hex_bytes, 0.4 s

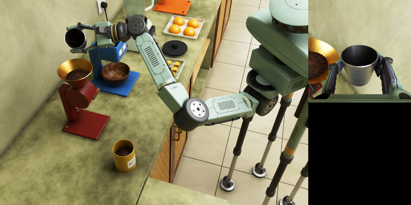R -315 687 1003, -98 17 2, -11 -68 73, 70. Camera 1076, -2 72 70, 100 2 0

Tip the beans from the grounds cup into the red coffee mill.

8147C58827EC7FD796763
